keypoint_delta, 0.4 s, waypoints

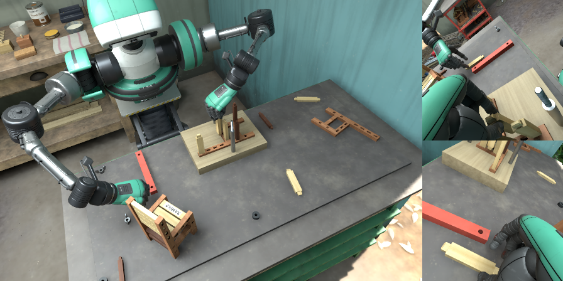R -311 793 495, -8 97 22, 93 -1 36, 23, tips 15 21 125, 15 73 125, 7 44 74, -10 40 66, -22 39 59. L -43 690 736, -2 100 1, 90 2 44, 1, tips 15 -34 124, 16 -55 126, 6 -45 63, -10 -43 56, -22 -41 51. Base. Camera 843, -7 74 67, 100 9 0

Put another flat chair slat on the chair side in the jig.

R500501500503499503495500500t500499500m500500499r500500499l500500500 L506500504496500498504500502t502488496i502513495m500500501r500500500l500500500 B500500500
